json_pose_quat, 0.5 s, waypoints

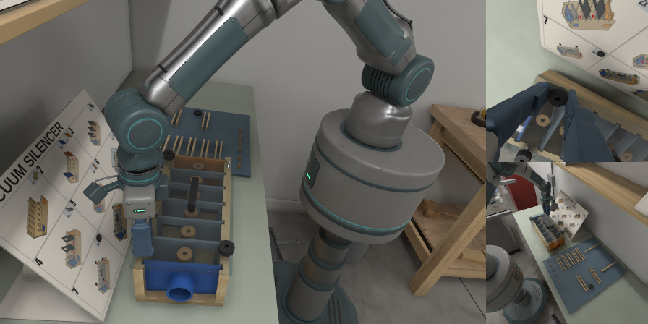R 526 425 127, 0 0 -100, 35 -94 0, 30. Base. Camera 353 820 621, 2 -81 -58, -98 -12 14
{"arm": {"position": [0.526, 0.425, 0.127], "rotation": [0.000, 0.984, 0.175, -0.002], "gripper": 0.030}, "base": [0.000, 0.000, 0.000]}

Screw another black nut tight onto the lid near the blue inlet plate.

{"arm": {"position": [0.521, 0.426, 0.128], "rotation": [0.000, 1.000, 0.004, 0.002], "gripper": 0.020}}
